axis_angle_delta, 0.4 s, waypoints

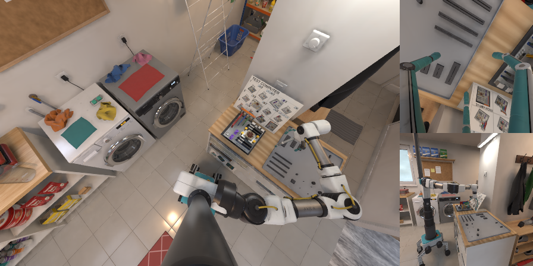R 532 -470 116, 1 0 -100, 37 93 0, 145, tips 0 -79 199, 69 40 199, -68 39 199. Base. Camera 36 10 1063, 33 14 -93, 37 -93 -1

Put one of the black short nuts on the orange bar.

position: -7.3 -10.9 -1.1; rotation: 0.01 0.00 -1.00 13.6; gripper: 10.8; thumb: 0.0 2.0 0.0; index: -1.6 -1.0 0.0; middle: 1.7 -1.0 0.0
base: 0.0 0.0 0.0
